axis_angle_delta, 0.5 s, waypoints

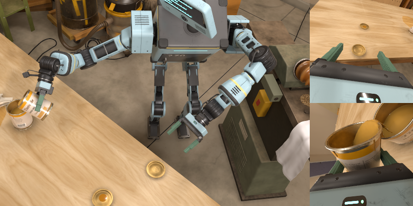R 476 -731 216, 79 -28 -54, -61 -36 -70, 90. L 666 -111 211, 49 -75 -44, -85 -53 -2, 104. Camera 1421 -355 1402, -63 10 -77, 8 99 7

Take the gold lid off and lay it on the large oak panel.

right position: 0.0 0.0 0.4; rotation: 0.94 -0.35 0.01 4.2; gripper: 8.0
left position: -0.1 0.0 0.0; rotation: -0.77 0.40 -0.51 0.2
